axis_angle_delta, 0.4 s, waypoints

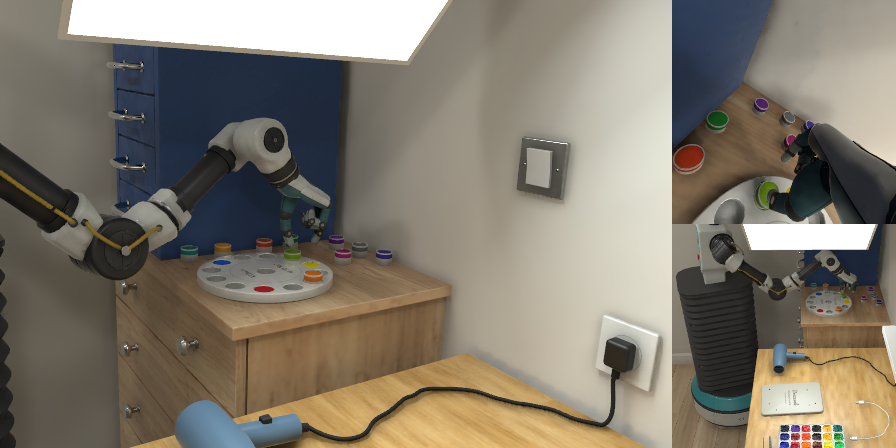R 639 -305 55, 3 7 -100, 94 -35 0, 24, tips 15 19 124, 15 73 125, 7 44 70, -10 41 61, -22 40 55. Base. Camera -275 -1099 377, 77 60 -23, 63 -78 5

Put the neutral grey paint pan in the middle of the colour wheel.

position: 11.4 -3.4 0.0; rotation: 0.60 -0.37 -0.71 29.2; gripper: 2.3; thumb: 0.0 0.0 0.0; index: 0.1 0.0 0.0; middle: 0.0 -0.1 0.4; ring: 0.0 -0.2 0.4; little: 0.1 -0.1 0.5
base: 0.0 0.0 0.0
